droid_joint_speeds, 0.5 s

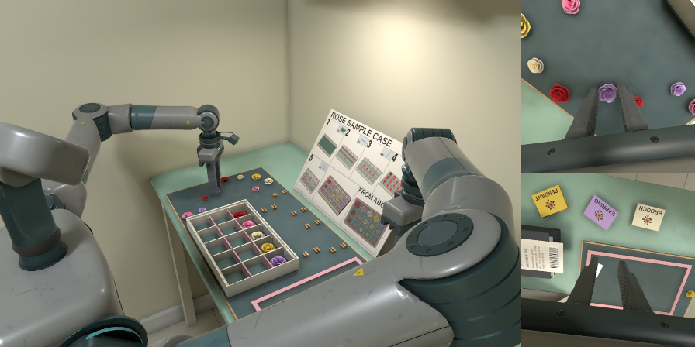R joints 131 35 -126 92 -58 81 -39, 627 -255 173, 0 0 -100, -99 13 0, 34. L joints 112 64 -114 97 -81 85 -15, 584 469 28, -1 0 -100, -72 -70 0, 32. Torso joints 528. Base. Camera 76 -581 727, 48 73 -49, 82 -57 -5

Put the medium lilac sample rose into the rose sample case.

[0.00, 0.00, 0.00, 0.00, 0.00, 0.00, 0.00, 0.74, 0.17, -0.08, 0.05, 0.17, 0.13, 0.13, 0.20, 0.80, -0.001, 0.000, 0.000, 0.000]
